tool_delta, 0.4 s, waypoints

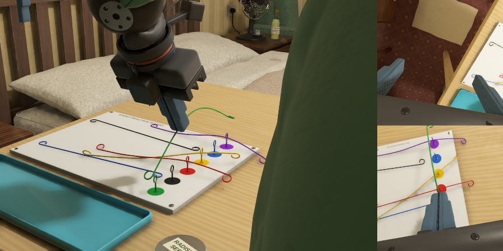R -15 229 627, 26 87 41, 84 0 -54, 1. L -359 115 909, 0 100 0, 91 0 -42, 110. Camera 329, 0 35 94, 100 0 0

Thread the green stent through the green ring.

R494500506500500500503 L500500500500500500500
